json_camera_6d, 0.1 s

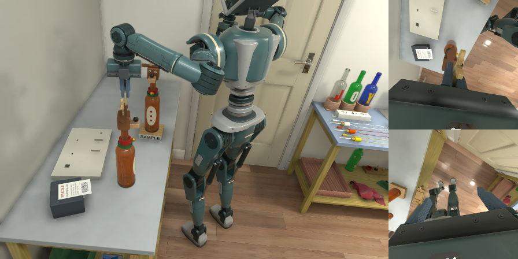R 173 -485 1593, -11 81 58, 77 -30 56, 110. L -245 -128 999, -11 81 58, 98 0 18, 5. Base. Camera 926, 11 -81 -58
{"right": {"position": [0.173, -0.485, 1.593], "rotation": [-0.630, -0.510, 0.585, 0.769, -0.302, 0.564], "gripper": 0.110}, "left": {"position": [-0.245, -0.128, 0.999], "rotation": [-0.142, -0.590, 0.795, 0.984, 0.002, 0.178], "gripper": 0.005}, "base": [0.000, 0.000, 0.000]}

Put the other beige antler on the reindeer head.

{"right": {"position": [0.173, -0.485, 1.593], "rotation": [-0.630, -0.510, 0.585, 0.768, -0.302, 0.564], "gripper": 0.110}, "left": {"position": [-0.245, -0.127, 0.999], "rotation": [-0.143, -0.589, 0.795, 0.984, 0.002, 0.179], "gripper": 0.000}, "base": [0.000, 0.000, 0.000]}
